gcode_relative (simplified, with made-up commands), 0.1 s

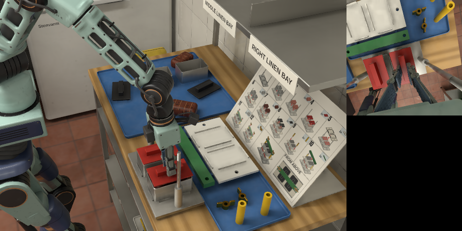R 397 -357 108, 10 0 -99, -1 -100 0, 17. Base. Camera 102 -1122 970, 29 72 -64, 93 -37 0

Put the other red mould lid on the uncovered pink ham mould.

G91 G1 X0.0 Y0.1 Z-3.2 A0.0 B0.0 C0.0 S11.5
